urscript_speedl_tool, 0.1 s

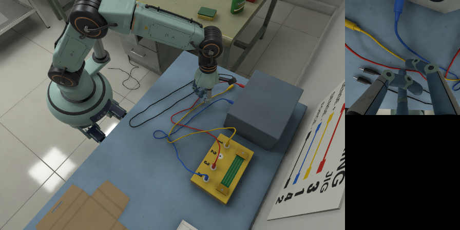R 86 706 478, 0 100 -9, -78 -6 -62, 23, tips 0 28 103, 13 8 146, -13 7 147. Base. Camera 744, -6 87 49, 100 6 0

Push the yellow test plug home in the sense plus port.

speedl(in_tool([0.008, -0.007, 0.058, -0.04, -0.07, 0.01]), a=5)
rq_move(212)
set_thumb([0.000, 0.000, 0.000])
set_index([0.000, 0.000, 0.000])
set_middle([0.000, 0.000, 0.000])
set_base([0.000, 0.000, 0.00])
